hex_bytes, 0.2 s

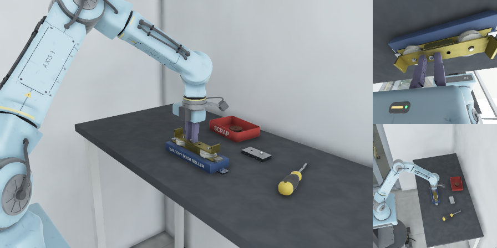R 23 350 879, -1 100 0, 60 1 -80, 17. Base. Camera 412, 0 33 94, 100 -1 0

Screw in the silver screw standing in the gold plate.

8218178037F47F93A2C3D800800800
